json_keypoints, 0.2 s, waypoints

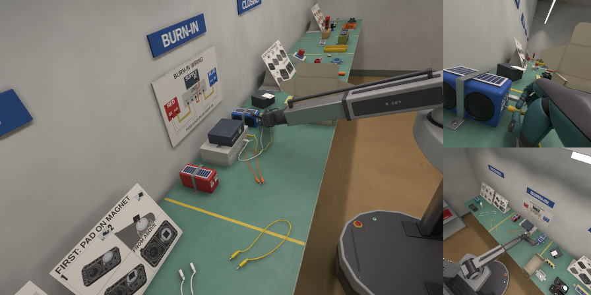R 757 -374 37, 41 -39 -83, -28 -92 29, 0, tips 18 37 104, 20 56 103, 7 33 70, -8 29 64, -17 31 57. Base. Camera 565 873 785, 29 -76 -58, -96 -25 -15
{"arm": {"points": [707.4, -327.6, 135.9, 759.6, -364.7, 34.0, 754.1, -383.1, 39.8], "thumb": [17.7, 37.2, 104.4], "index": [20.2, 55.8, 103.1], "middle": [6.7, 32.7, 70.0], "ring": [-7.7, 28.9, 63.8], "little": [-17.2, 31.3, 56.5]}, "base": [0.0, 0.0, 0.000]}

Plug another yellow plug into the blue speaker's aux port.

{"arm": {"points": [706.3, -328.6, 135.2, 759.6, -365.8, 33.8, 754.1, -384.1, 39.6], "thumb": [18.3, 43.1, 100.6], "index": [20.6, 51.2, 100.5], "middle": [6.6, 31.9, 70.6], "ring": [-7.9, 29.2, 62.6], "little": [-16.7, 31.3, 57.2]}, "base": [-0.2, -0.5, 0.000]}
